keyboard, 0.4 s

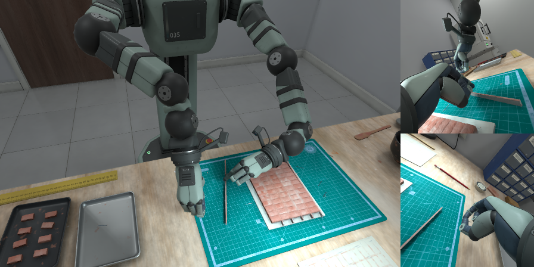R 14 498 305, 24 97 -2, -6 0 -100, 0, tips 14 34 90, 16 43 92, 6 37 57, -8 35 51. L 81 515 403, -73 67 -15, 43 61 66, 0, tips 18 -37 67, 14 -40 105, 5 -37 63, -9 -34 56. Camera 544, 1 66 75, 100 -2 0

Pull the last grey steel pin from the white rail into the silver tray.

R> a89 r3 s12 i1 j6 middle 0 0 -1 ring 0 0 -1 L> d26 r61 w28 index 0 2 0
